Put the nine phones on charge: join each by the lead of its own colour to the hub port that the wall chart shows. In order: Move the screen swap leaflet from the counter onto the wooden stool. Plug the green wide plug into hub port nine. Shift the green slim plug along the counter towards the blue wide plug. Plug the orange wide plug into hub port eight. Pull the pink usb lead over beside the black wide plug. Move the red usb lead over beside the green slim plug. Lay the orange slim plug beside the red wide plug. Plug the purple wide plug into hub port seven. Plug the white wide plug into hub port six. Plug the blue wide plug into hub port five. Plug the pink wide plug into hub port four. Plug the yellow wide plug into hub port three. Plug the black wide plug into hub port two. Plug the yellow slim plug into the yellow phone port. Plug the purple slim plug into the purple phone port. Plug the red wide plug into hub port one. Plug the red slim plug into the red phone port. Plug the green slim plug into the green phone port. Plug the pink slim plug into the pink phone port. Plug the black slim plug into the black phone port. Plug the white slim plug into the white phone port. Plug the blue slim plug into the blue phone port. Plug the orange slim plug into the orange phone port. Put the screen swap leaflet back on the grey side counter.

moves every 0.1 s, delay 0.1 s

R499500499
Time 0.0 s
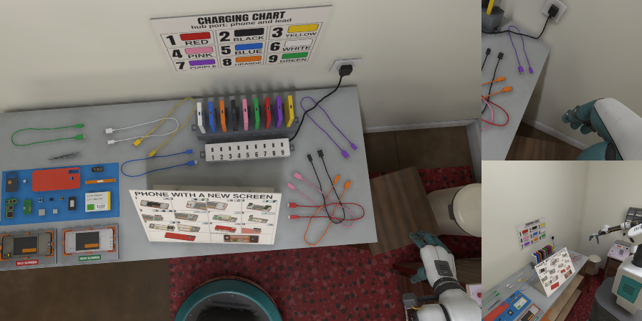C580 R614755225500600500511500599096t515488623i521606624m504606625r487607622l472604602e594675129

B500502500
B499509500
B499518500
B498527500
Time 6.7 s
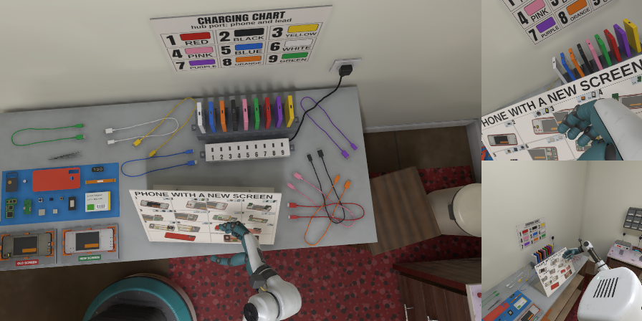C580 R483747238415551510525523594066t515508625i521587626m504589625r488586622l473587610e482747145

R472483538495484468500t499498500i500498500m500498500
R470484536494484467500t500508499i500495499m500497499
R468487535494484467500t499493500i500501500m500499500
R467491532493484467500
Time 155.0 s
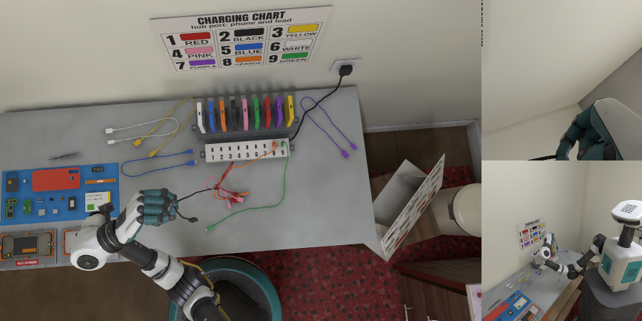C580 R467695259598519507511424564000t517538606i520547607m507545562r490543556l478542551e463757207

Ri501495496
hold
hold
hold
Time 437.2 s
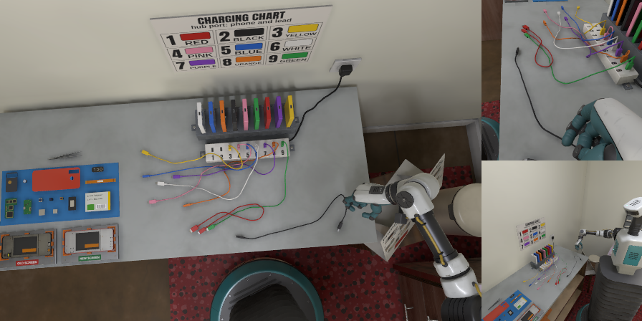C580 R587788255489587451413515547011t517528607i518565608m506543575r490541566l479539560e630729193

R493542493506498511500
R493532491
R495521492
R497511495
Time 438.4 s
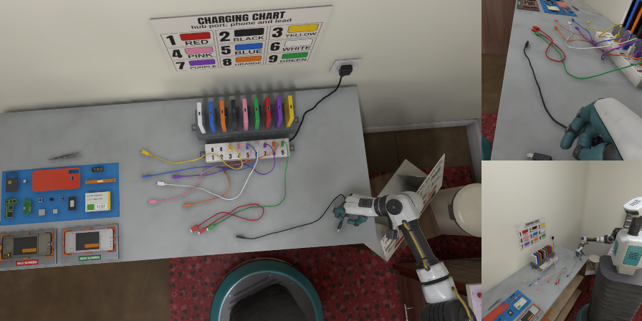C580 R583810249480590462409497542005t517533607i518561608m506543575r490541566l479539560e626741186

R496511494t500502500i501495500
R498510498t500503500i501495500
R499508500t500503500i500495500
R498506500t500503500i500495500
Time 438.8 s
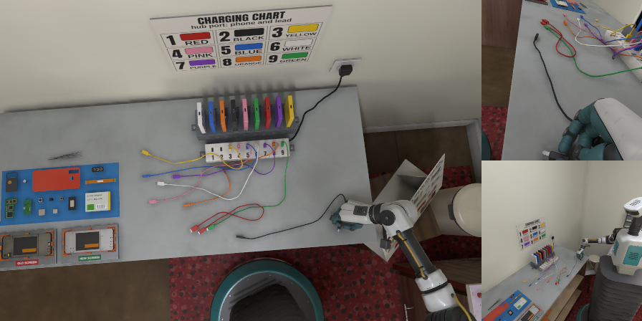C580 R581815246482593467408497540000t517535607i519555608m506543575r490541566l479539560e626742182

R497504501t500503499i500497500
R495503502t501503497i501498499m500500499
R493504502t502512492i502491494m500500497r500500498l500500498
R492506502t503520486i504485489r500500497
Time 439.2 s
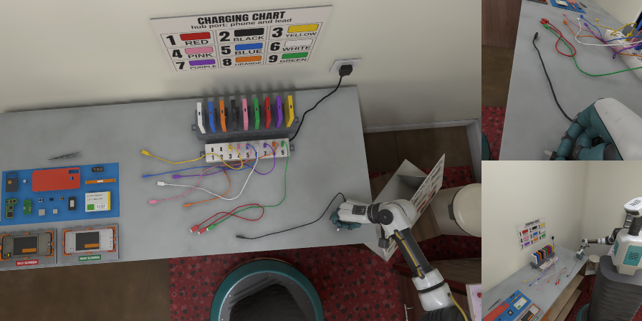C580 R580816247482593467408497540000t518536606i520550606m506543574r490541566l479539560e624744183

R494506501t503521486i503485489m500500497l501500497
R496508500t503522486i504484489m500500497r500500497
R498509499m500500497r500500497l501501498
Rm500500497l500500498
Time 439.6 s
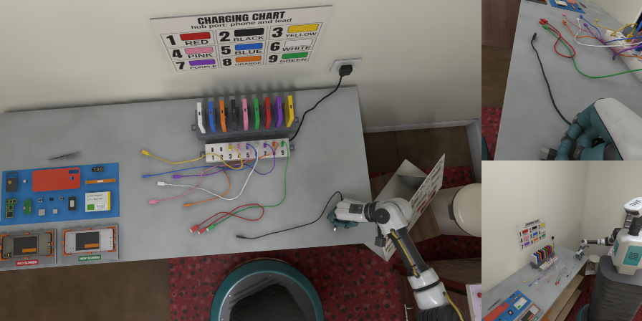C580 R578816248482593467408496540000t518538604i520549604m506543570r490541563l479539557e623746183

R498508499m500500497r500500497l500500498
R498505499t503520488l500500498
R499498500498500500500t501514493i502491494m500500501r499500500l501500500
R501491503497500501500t500501499i499506500m500500505r500500502l500500503
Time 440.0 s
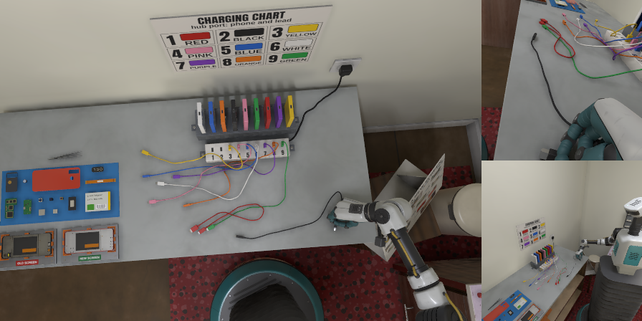C580 R578816248482593467408496540000t518538604i520548605m506544567r490540559l479540554e623745183

R505486510495499502500t499491501i498516502r500500506l500499504
R508485515493499503500t499490502i497516503m500501504
R508488515492500503500t499490503i498511502m500500502r500500504
R506491512493500503500t500495501m500500502l500500502
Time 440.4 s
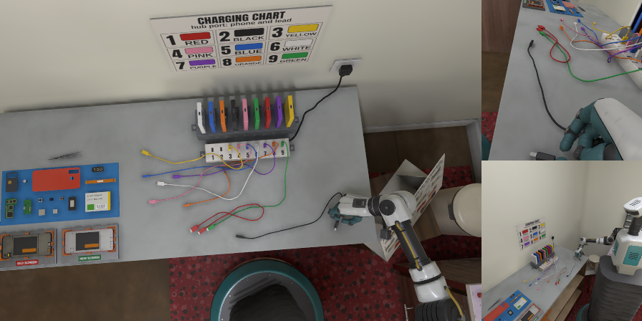C580 R580811251480590461408496539005t518533605i518562607m506544572r490540564l479539558e621744188

R504495506i500501500
Rm500500501
R500500500m500500501
hold
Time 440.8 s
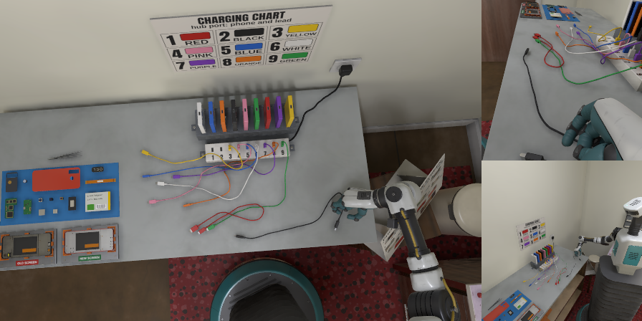C580 R582808254477587455408496540011t517528606i518565608m506544574r490540566l478539559e618745193

hold
R499501499
hold
hold
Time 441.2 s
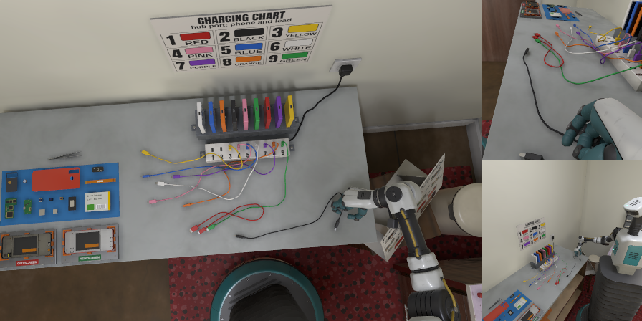C580 R582808254477587456408496539011t517528606i518566608m506543574r490540566l478539559e618745193

hold
hold
hold
hold
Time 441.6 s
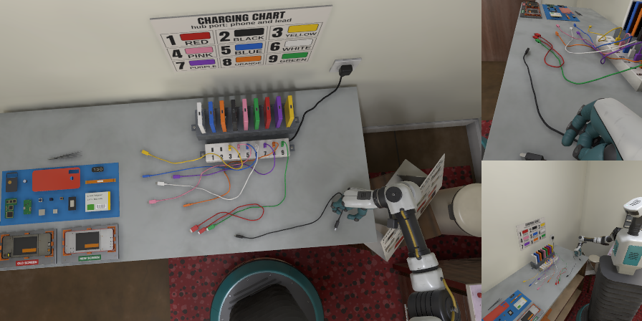C580 R582808254477587456408496539011t517528606i518566608m506543574r490540566l478539559e618745193

hold
hold
hold
hold
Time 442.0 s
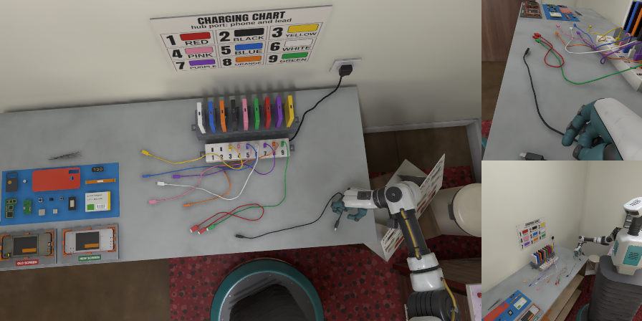C580 R582808254477587456408496539011t517528606i518566608m506543574r490540566l478539559e618745193

hold
hold
hold
hold
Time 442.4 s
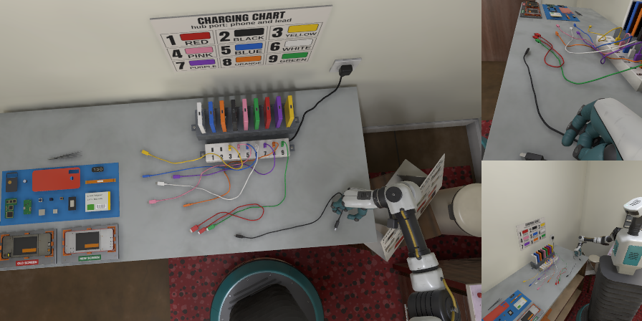C580 R582808254477587456408496539011t517528606i518566608m506543574r490540566l478539559e618745193

hold
hold
hold
hold
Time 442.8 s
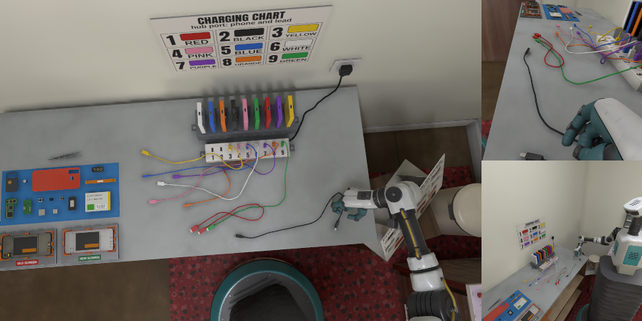C580 R582808254477587456408496539011t517528606i518566608m506543574r490540566l478539559e618745193

hold
hold
hold
hold
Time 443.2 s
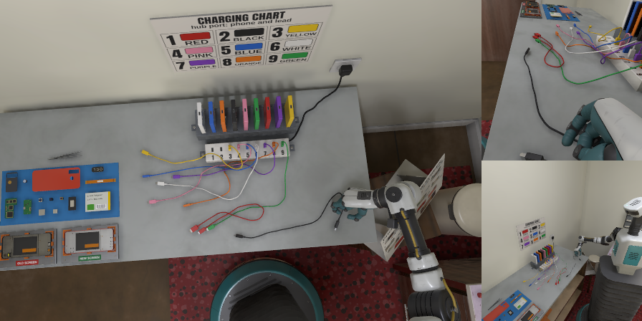C580 R582808254477587456408496539011t517528606i518566608m506543574r490540566l478539559e618745193

hold
hold
hold
hold
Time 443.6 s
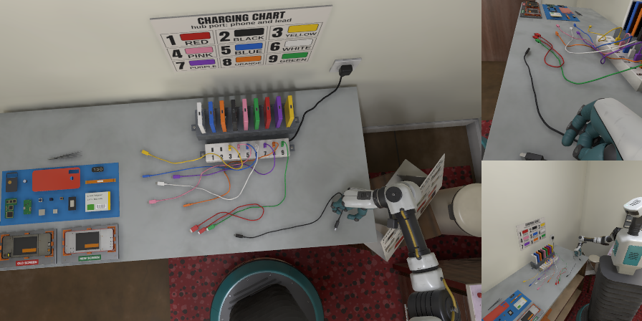C580 R582808254477587456408496539011t517528606i518566608m506543574r490540566l478539559e618745193

hold
hold
hold
hold
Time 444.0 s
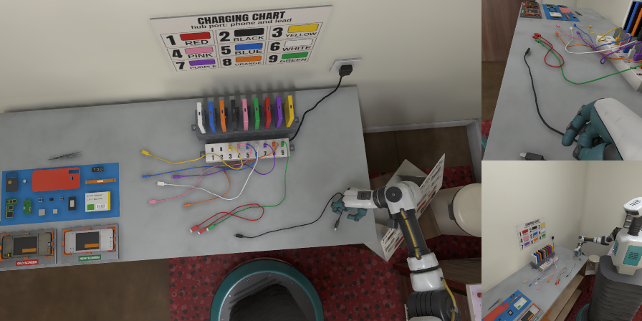C580 R582808254477587456408496539011t517528606i518566608m506543574r490540566l478539559e618745193

hold
hold
hold
hold
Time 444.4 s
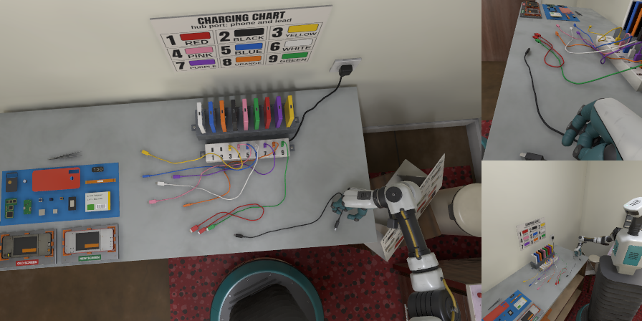C580 R582808254477587456408496539011t517528606i518566608m506543574r490540566l478539559e618745193

hold
hold
hold
hold
